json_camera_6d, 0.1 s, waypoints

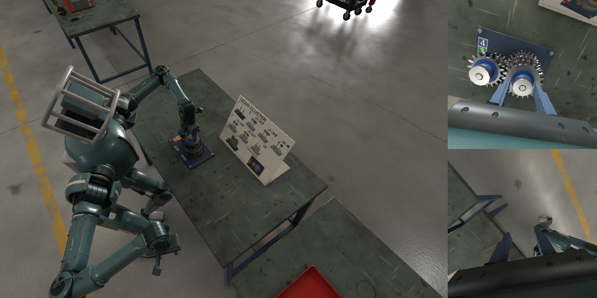R -204 382 929, 0 60 80, -97 20 -15, 47. L -175 -69 1380, 0 60 80, 63 63 -46, 47. Base. Camera 1213, -1 -60 -80
{"right": {"position": [-0.204, 0.382, 0.929], "rotation": [0.251, 0.771, -0.586, -0.968, 0.202, -0.148], "gripper": 0.047}, "left": {"position": [-0.175, -0.069, 1.380], "rotation": [0.778, -0.502, 0.379, 0.629, 0.625, -0.463], "gripper": 0.047}, "base": [0.000, 0.000, 0.000]}

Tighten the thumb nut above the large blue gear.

{"right": {"position": [-0.203, 0.381, 0.929], "rotation": [0.252, 0.769, -0.588, -0.968, 0.208, -0.142], "gripper": 0.047}, "left": {"position": [-0.175, -0.069, 1.380], "rotation": [0.771, -0.508, 0.385, 0.637, 0.619, -0.459], "gripper": 0.047}, "base": [0.000, 0.000, -0.001]}
